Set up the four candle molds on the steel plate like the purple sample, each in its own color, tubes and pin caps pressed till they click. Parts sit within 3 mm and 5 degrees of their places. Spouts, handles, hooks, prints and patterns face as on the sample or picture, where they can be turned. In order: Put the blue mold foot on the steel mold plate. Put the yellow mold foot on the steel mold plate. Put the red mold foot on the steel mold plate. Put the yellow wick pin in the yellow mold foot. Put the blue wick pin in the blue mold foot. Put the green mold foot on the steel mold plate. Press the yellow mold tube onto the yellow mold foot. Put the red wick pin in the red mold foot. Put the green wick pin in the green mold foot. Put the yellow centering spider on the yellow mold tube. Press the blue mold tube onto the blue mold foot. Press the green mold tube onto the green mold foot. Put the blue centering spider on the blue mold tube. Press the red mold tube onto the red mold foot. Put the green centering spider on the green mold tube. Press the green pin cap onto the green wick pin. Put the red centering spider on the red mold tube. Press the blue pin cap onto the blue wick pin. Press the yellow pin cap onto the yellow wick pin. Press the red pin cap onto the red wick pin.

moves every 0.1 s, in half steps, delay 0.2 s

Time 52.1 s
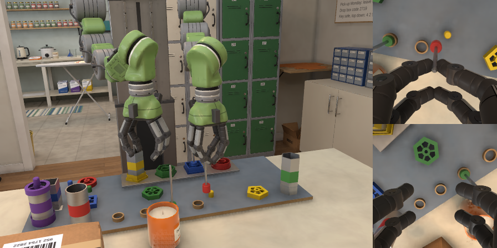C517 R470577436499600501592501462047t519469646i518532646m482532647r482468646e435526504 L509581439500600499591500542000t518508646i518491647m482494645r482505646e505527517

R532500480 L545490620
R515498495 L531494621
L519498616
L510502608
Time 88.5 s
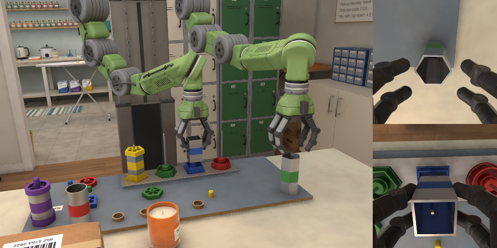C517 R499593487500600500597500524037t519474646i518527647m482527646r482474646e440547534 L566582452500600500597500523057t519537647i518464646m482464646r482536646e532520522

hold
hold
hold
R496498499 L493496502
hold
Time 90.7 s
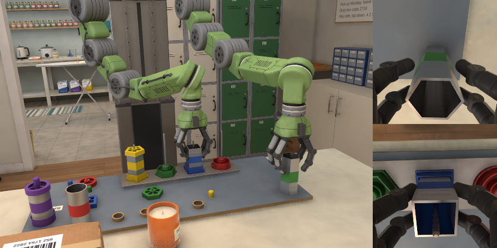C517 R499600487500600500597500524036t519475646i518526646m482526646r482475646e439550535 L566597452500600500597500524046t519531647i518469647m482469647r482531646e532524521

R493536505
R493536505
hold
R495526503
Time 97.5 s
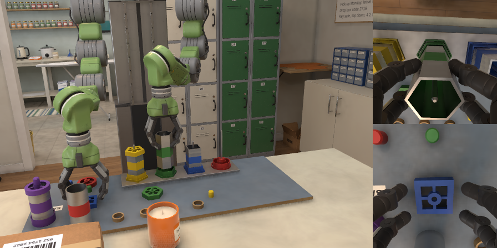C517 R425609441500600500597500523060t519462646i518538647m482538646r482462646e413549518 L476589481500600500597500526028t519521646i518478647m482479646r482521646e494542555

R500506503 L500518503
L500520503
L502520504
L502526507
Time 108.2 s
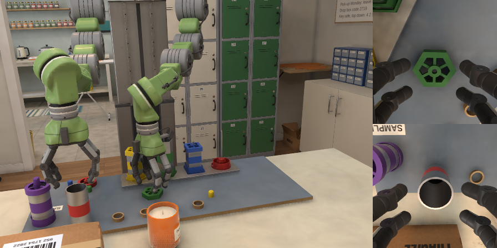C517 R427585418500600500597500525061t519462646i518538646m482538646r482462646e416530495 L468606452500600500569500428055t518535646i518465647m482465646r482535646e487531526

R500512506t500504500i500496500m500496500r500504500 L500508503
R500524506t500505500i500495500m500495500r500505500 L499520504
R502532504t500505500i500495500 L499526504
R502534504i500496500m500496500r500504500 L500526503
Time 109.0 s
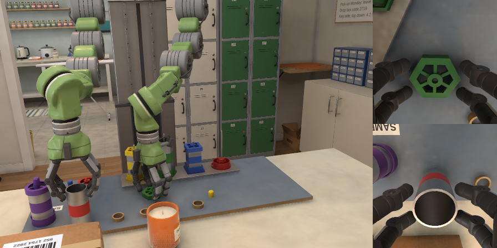C517 R427594419500600500597500525043t519470646i518528646m482529646r482471646e416533496 L468613452500600500569500428055t518535646i518465647m482465646r482535646e486532525

hold
hold
R499498504
hold
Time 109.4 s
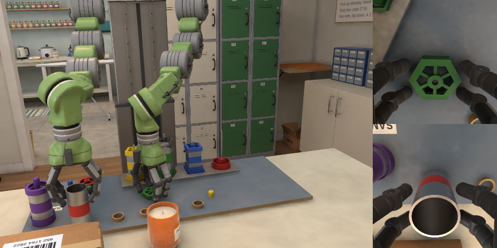C517 R427597419500600500597500525049t519467647i518532646m482532647r482468646e416533496 L468613452500600500569500428055t518535646i518465647m482465646r482535646e486533525

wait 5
Rt500505500i500496501m500495500r500504501 Lt500495500i500505500m500505500r500495500
R502496504500498500500 L500500503500498500500
Rt500505500i500495500m500495500r500505500 Lt500495500i500505500m500505500
Rt500506500i500494500m500495500r500505500 Lt500495500i500505500m500505500r500495500
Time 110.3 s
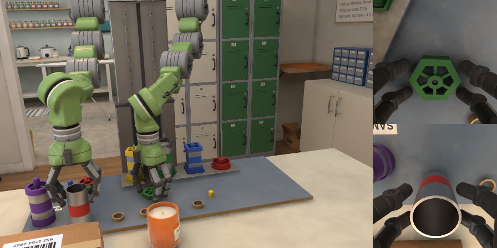C517 R427597419500600500597500525047t519468647i518532646m482531647r482468646e416534496 L468613452500600500569500428053t518534646i518465647m482466646r482534646e486533525

R500498503t500506500i500494500m500495500r500505500 L503498503i500505500m500505500
Rt500506500i500495500m500499500r500505500 Lt500496500i500505500m500505500r500496500
Rt500503499i500497499m500496499r500503499 Lt500501500i500501500m500499500r500499500
Rt500506498i500491497m500489497r500508497 Lt500496499i500506499m500505499r500495499
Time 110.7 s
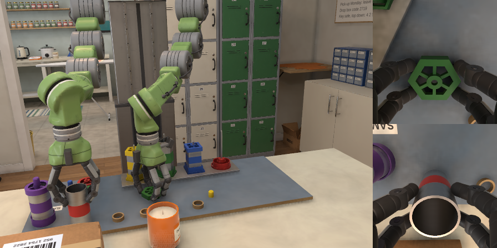C517 R427597419500600500597500526035t519475647i518526647m482526647r482474647e416534496 L468613452500600500570500428042t518528646i518471647m482471646r482528646e486532525

Rt500509497i500485495m500483495r500514496 Lt500492498i500512497m500511497r500489497
R502494504t500511497i500484495m500483495r500515496 L502494504t500488497i500516496m500516496r500485496
R505474507t500510496 L509472505499502502500i500515496
R511452512500502500500 L519450508t500490497
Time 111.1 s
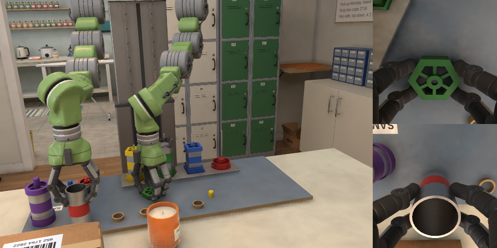C517 R427597419500600500597500526031t519476647i518524646m482525647r482475646e416533496 L468613452500600500570500428039t518527646i518472647m482473646r482527646e486532525

R530440526 L544442514
R552440544t499510497i500486496r500515495 L570446520
R573442559 L594450528
R588442570 L609452532
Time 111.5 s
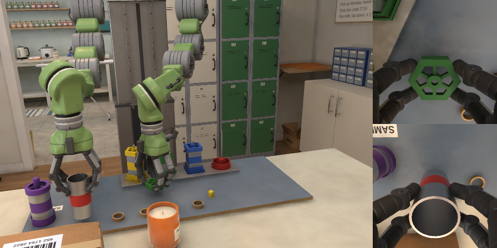C517 R430589421500600500597500525030t519477646i518523646m482525647r482475646e417534498 L472605452500600499569500428038t519527646i518473647m482473646r482526646e489533529

R594444575 L616456536
R595446576 L615458540
R597448577e524494515 L614460545e544484532
R595450576 L614460548
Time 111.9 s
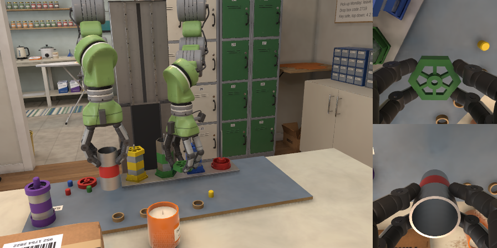C517 R447577434500600499597500525030t519477646i518523646m482525647r482476646e424536506 L494595459499600499569500428038t519526646i518473647m482473646r482526646e499533537

R595450576 L612462551
R596452579 L609464554
R596454579 L608466558
R594460578 L608468561
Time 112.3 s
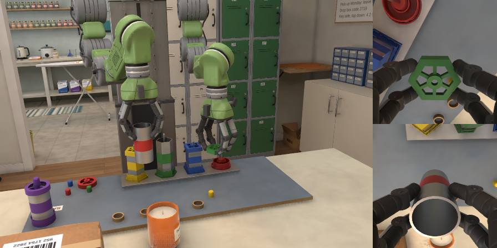C517 R465568448500600499597500525030t519477646i518523646m482525647r482476646e432532514 L516587467499600499569500428038t519526646i518473646m482473646r482526646e508531546

R594464575 L606468564
R592468574 L603470567
R591474575 L599472569e529498522
R591482575 L595474570e528504519
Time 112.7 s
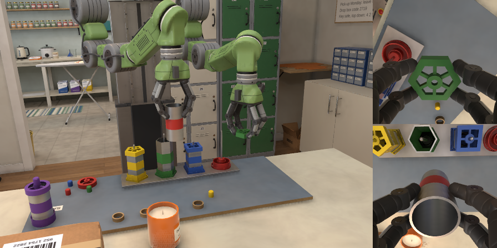C517 R488558467500600500597501525030t519477646i518523646m482525647r482476646e441524521 L542579481499600499569500428038t519526646i518473647m482473646r482526646e514528553

R590492574e529492509 L583478569e525504516
R585502570e525492511 L570480560e524498512
R570520560 L547486543
R553538545 L528490526501498498500
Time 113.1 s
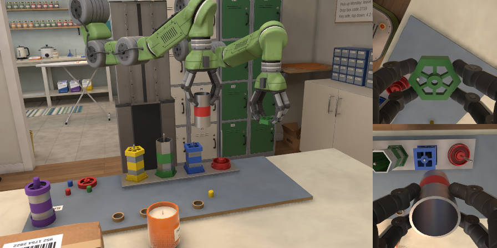C517 R509555483500600500597500525030t519477646i518523646m482525647r482476646e451519527 L562574496499600499569500428038t519526646i518473647m482473646r482526646e520528559

R529566527 L511496512
R511588512 L500496503501500498500
R500602503
R496598499
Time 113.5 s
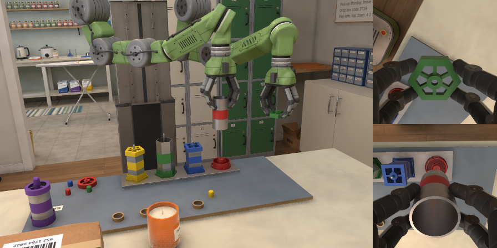C517 R521563493499600500597501525030t519477646i518523646m482525647r482476646e458524530 L570572502499600499570500428038t519526646i518473647m482473646r482526646e522527560

R494578500
R494554500
R494528500
hold
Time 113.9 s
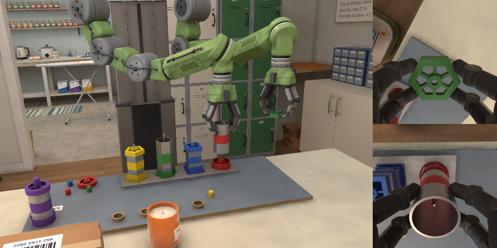C517 R522583493499600500597500525030t519477646i518523646m482525647r482476646e457535531 L570572502500600500569500428038t519526646i518473646m482473646r482526646e522527560

hold
hold
Re500458500
hold
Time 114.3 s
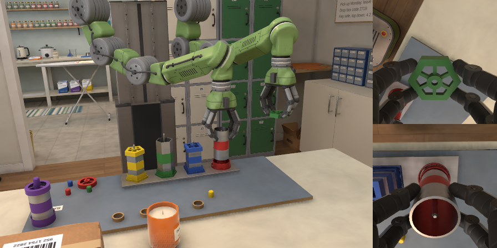C517 R522587493500600500597500525030t519477646i518523646m482525647r482476646e456537532 L570572502500600500569500428038t519526646i518473647m482473646r482526646e522527560

R497498500 L496498502
R494498500 L493498502
R494498500
R494498500 L496498502
hold
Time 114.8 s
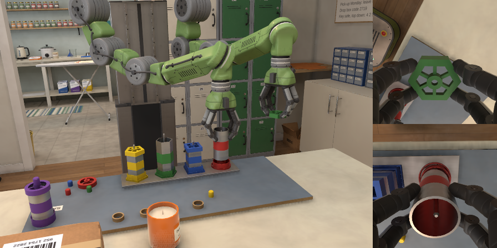C517 R521587493500600500597500525030t519477646i518523646m482525647r482476646e456537532 L569572502500600500569500428038t519526646i518473647m482473646r482526646e522527560

hold
R499502502t499512496i501483494m501481493r501518494
R502506501t499519493i501473489m501471488r501528489
R502510501t499522491i501469486m501467485r501531486
